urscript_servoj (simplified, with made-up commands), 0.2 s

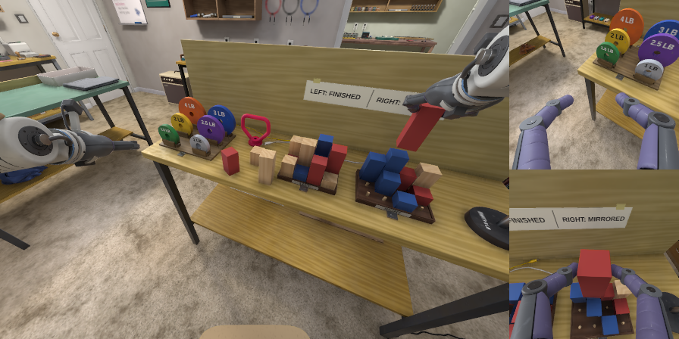R joints 154 36 -129 115 -80 -13 -84, 512 -401 255, 72 -41 -56, -50 -87 0, 37, tips 0 -27 146, 0 27 146. L joints 142 50 -125 131 -69 -31 -95, 504 355 158, 81 14 -57, 18 -98 0, 60, tips 0 39 146, 0 -37 147. Torso joints 365. Base. Head 0 41. Camera 121 0 422, 75 0 -66, 0 -100 0
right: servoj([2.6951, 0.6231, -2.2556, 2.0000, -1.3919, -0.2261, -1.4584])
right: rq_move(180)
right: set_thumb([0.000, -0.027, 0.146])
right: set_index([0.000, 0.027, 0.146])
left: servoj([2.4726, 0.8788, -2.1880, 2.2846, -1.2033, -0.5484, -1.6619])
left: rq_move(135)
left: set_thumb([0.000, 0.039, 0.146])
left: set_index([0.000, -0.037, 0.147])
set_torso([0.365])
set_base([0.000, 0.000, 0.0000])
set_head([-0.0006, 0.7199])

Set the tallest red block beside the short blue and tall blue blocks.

right: servoj([2.7046, 0.5794, -2.2083, 2.1051, -1.3847, -0.1957, -1.3694])
right: rq_move(210)
right: set_thumb([0.000, -0.017, 0.144])
right: set_index([0.000, 0.014, 0.143])
left: servoj([2.4723, 0.8796, -2.1879, 2.2841, -1.2023, -0.5484, -1.6635])
left: rq_move(134)
left: set_index([0.000, -0.038, 0.147])
set_base([0.000, 0.000, -0.0001])
